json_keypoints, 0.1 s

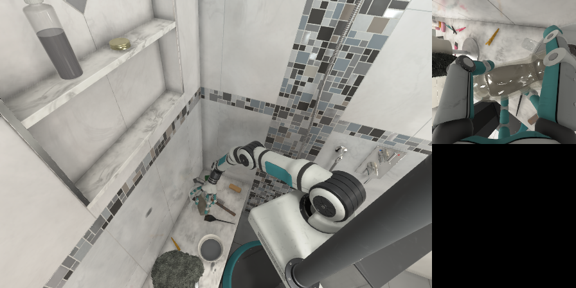R 520 251 182, -33 56 -76, -5 -82 -57, 67, tips 0 -41 146, 97 -31 141, 22 32 146, -25 36 146, -89 -29 145. Camera -66 466 1400, 61 -30 -74, -41 -91 3
{"arm": {"points": [559.1, 184.4, 273.4, 522.3, 286.6, 206.6, 517.9, 215.7, 156.8], "thumb": [0.0, -41.3, 146.0], "index": [96.7, -30.6, 141.2], "middle": [22.0, 32.0, 145.6], "ring": [-24.6, 36.3, 146.2], "little": [-89.5, -29.4, 145.4]}}

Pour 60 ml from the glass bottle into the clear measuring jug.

{"arm": {"points": [559.2, 183.8, 274.0, 521.9, 280.0, 203.0, 518.2, 221.5, 161.8], "thumb": [-1.0, -15.1, 135.0], "index": [90.2, -29.3, 144.8], "middle": [20.0, 18.0, 141.5], "ring": [-12.4, 7.4, 134.2], "little": [-89.4, -29.3, 145.5]}}
